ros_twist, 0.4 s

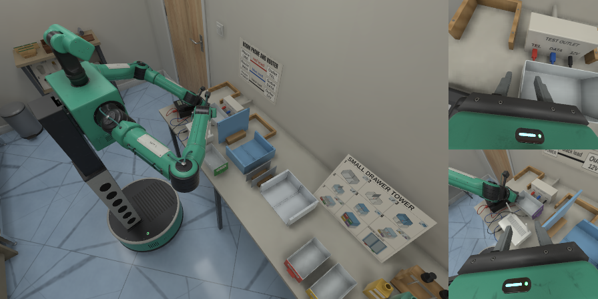R 510 -292 310, 53 55 -64, 72 -70 -1, 50. L 731 -38 61, 70 -10 -70, -15 -99 -1, 50. Base. Camera -78 -1089 1190, 42 47 -77, 74 -68 -2

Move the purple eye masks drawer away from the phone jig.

right_twist: {linear: {x: 0.000, y: 0.000, z: 0.000}, angular: {x: 0.00, y: 0.00, z: 0.00}}
right_gripper: {position: 0.050}
left_twist: {linear: {x: -0.008, y: 0.002, z: 0.041}, angular: {x: 0.00, y: 0.00, z: 0.00}}
left_gripper: {position: 0.050}
cmd_vel: {linear: {x: 0.000, y: 0.000}, angular: {z: 0.000}}
